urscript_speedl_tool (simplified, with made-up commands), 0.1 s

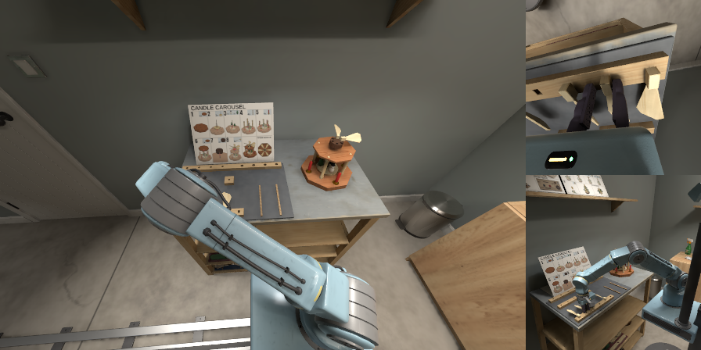R -331 618 374, 0 100 -7, -100 0 -6, 26. Base. Camera 660, 0 73 68, 100 0 0

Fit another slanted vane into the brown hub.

speedl(in_tool([0.003, -0.010, -0.002, 0.00, 0.00, 0.00]), a=5)
rq_move(255)
set_base([0.000, 0.000, 0.00])
